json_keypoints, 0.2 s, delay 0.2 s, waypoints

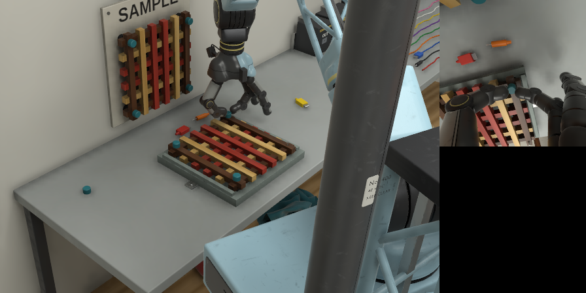R 768 -140 893, 0 1 -100, 5 -100 -1, 11, tips 0 -20 158, 30 101 174, 0 14 159, -30 100 174. Camera -377 513 1676, 73 -40 -56, -47 -88 2
{"arm": {"points": [767.9, -141.3, 1013.3, 766.9, -125.1, 893.5, 768.3, -155.6, 893.2], "thumb": [0.0, -19.8, 157.7], "index": [30.3, 101.0, 173.6], "middle": [0.0, 14.0, 159.5], "ring": [-30.3, 99.9, 174.0]}}

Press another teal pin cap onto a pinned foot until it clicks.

{"arm": {"points": [767.3, -140.8, 1006.0, 766.6, -130.7, 886.0, 767.3, -150.7, 886.0], "thumb": [0.0, -17.4, 156.5], "index": [30.3, 100.6, 173.8], "middle": [0.0, 9.8, 158.0], "ring": [-30.3, 100.1, 173.2]}}
